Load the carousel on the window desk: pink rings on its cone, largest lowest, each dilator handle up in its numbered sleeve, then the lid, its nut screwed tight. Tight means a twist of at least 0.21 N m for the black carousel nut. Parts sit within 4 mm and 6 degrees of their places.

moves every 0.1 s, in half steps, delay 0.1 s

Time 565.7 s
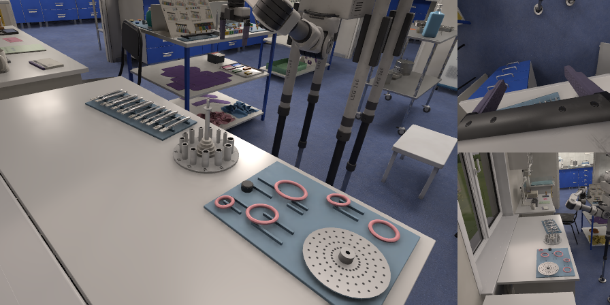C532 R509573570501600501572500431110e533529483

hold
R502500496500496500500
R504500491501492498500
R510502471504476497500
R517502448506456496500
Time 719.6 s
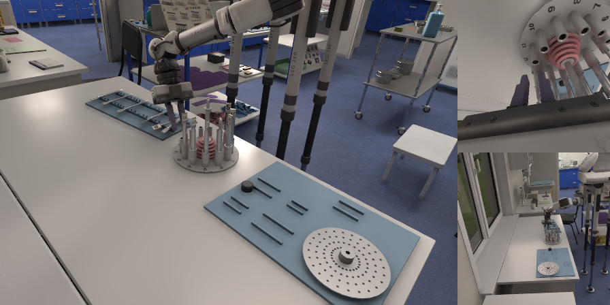C532 R471613455519591462591499542019e539520456

R476518562558538522500
R474518570560540519500
R476516575560538514500
R477516578562538511500e519568498
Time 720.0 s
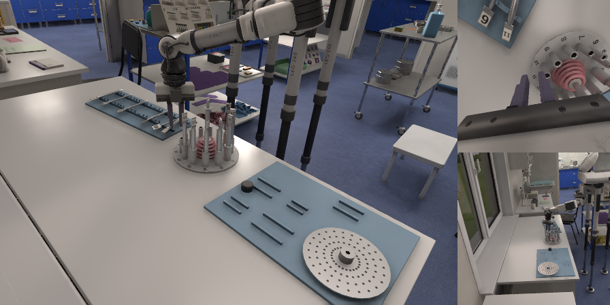C532 R466616469501600500599499515019e550528458

R479514579563538504500
R481512578563540500500
R486508573563540495500
R488506568562538493500
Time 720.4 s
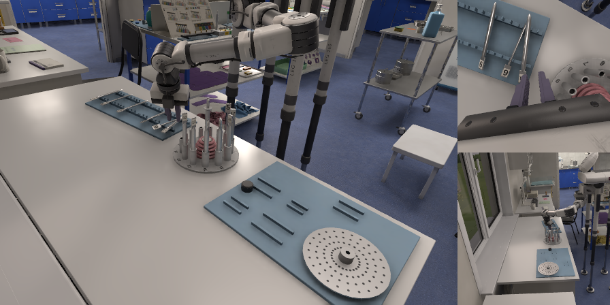C532 R462618485507590543599499486019e546543456

R492502556559538489500
R497500543555536485500
R500502527543528486500
R503510517529518490500
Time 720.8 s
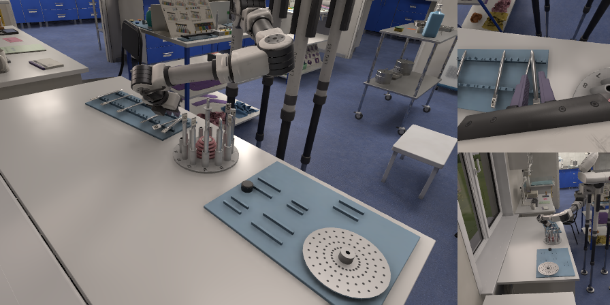C532 R461619494528566569593500462019e532555454

R503516508514510494500
R501516503
R500512500
R500506500500500500500
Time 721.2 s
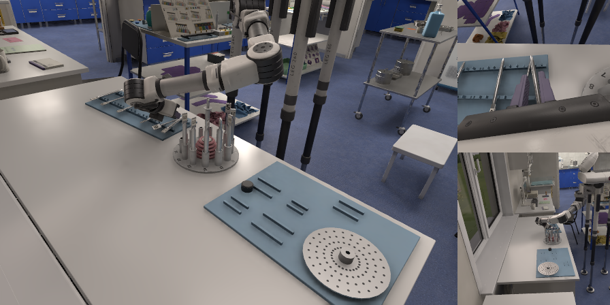C532 R462622495533561572591500458019e529559454

hold
hold
R498500499500500500497
R496500500
R496502500
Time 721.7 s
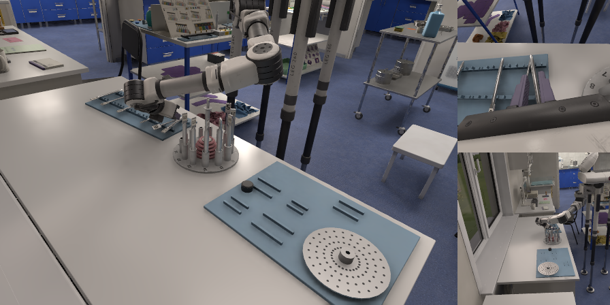C532 R461622495534560572591500458019e528559454

R498508499
R500518500
R502524501
R500528500
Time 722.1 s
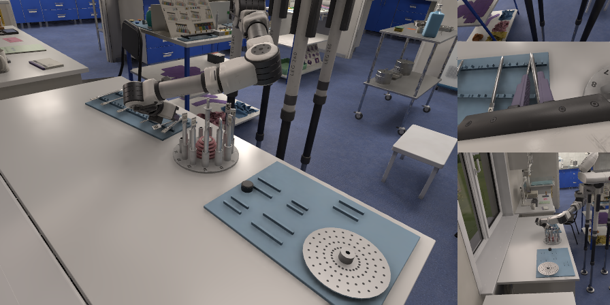C532 R461624495534560572591500458016e527561454

R500526500
R500518500
R500510500
hold
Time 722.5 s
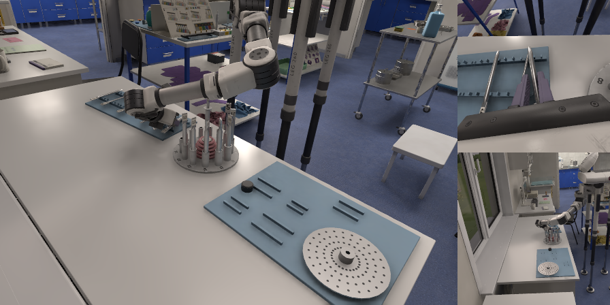C532 R461629495534560572591500458016e527563455

hold
hold
R500500500500500500484
hold
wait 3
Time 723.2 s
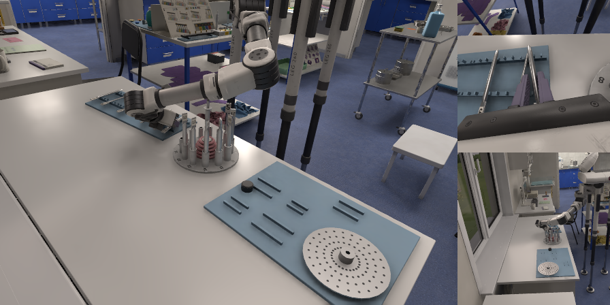C532 R461629495534560572591500458010e527563455

hold
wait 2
R499490502
R500478500
R501462498496498503500
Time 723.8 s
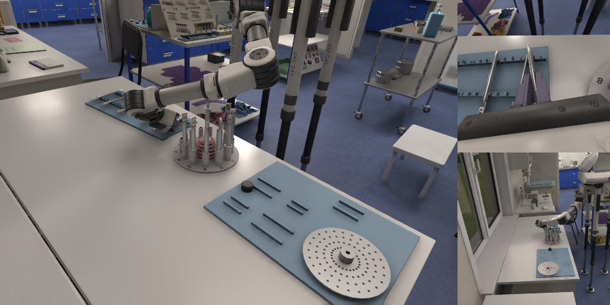C532 R461627495533560572591500458010e527562455

R504454491492494503500
R510456476480486508500
R517460462467476513500
R525458445453468514500
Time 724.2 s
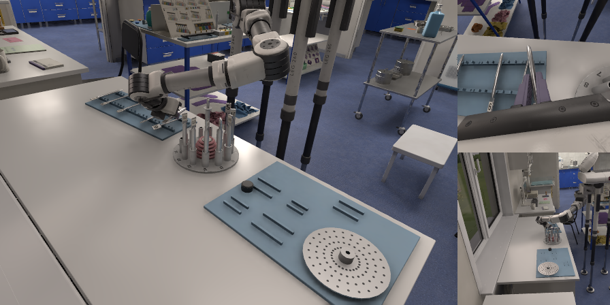C532 R463618491523572566594500467010e537553454

R531456433445464513500
R534454427441464511500
R533454429441464506500
R529456432441462502500
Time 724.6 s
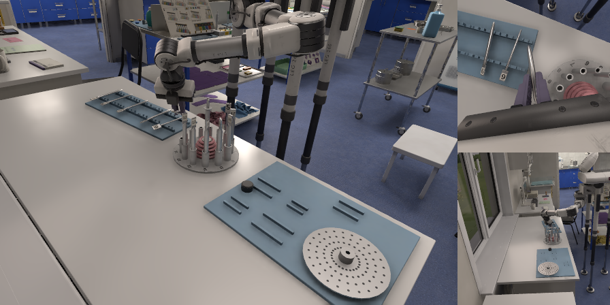C532 R470609476502594533600500493010e556534460

R525458436438462498500
R522462442438462494500
R518464446440462490500
R511468447442462487500e460450496
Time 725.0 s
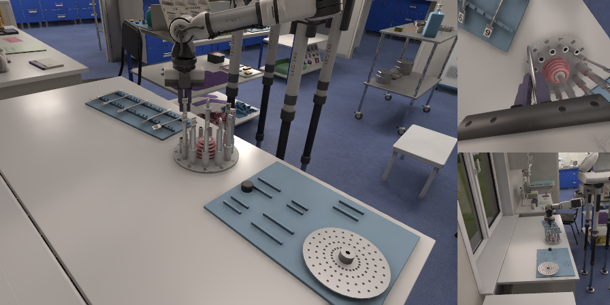C532 R474601463503599490598500522010e559515465

R506472452442462482500e440484477
R500478460445462477500e413500463
R495482469447464476500e387490466
R492488480458470477500e388490473
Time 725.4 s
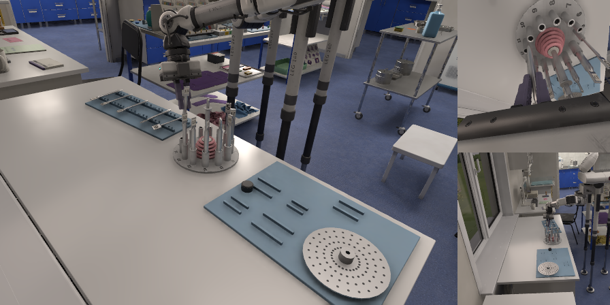C532 R475596455523586455588500547010e542512459

R492496489470478483500
R496508496485488490500
R498514499494496495500
R500510500
